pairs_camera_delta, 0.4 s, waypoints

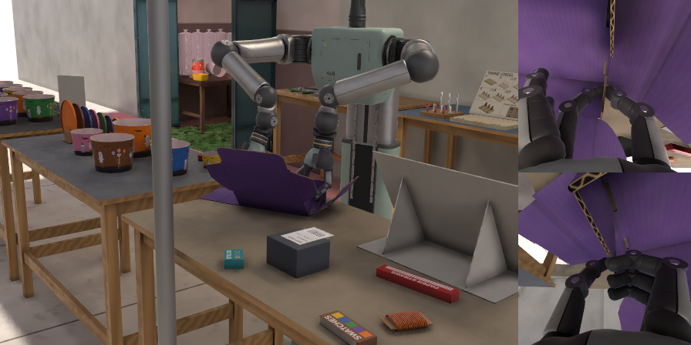R -60 37 2088, -37 93 -6, 70 24 -68, 0, tips 0 0 145, 23 11 108, 0 12 108, -23 11 108. L 171 69 1944, -17 98 11, 89 20 -41, 0, tips 0 8 144, 23 -85 142, 0 -7 146, -23 -87 141. Base. Camera 625, 1 -97 -25

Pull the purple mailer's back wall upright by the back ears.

R: position x=+0 y=+1 z=+0 rotation rx=+0.0 ry=-0.1 rz=+0.2 grip=+1 thumb thumb_x=+0 thumb_y=+1 thumb_z=-1 index index_x=+0 index_y=+0 index_z=+1 middle middle_x=+0 middle_y=+0 middle_z=+0 ring ring_x=+0 ring_y=+0 ring_z=+0 | L: position x=+8 y=+13 z=+19 rotation rx=-1.3 ry=-0.1 rz=+0.3 thumb thumb_x=+0 thumb_y=-16 thumb_z=-8 index index_x=+0 index_y=+6 index_z=+3 middle middle_x=+0 middle_y=+23 middle_z=-14 ring ring_x=+0 ring_y=+5 ring_z=+2
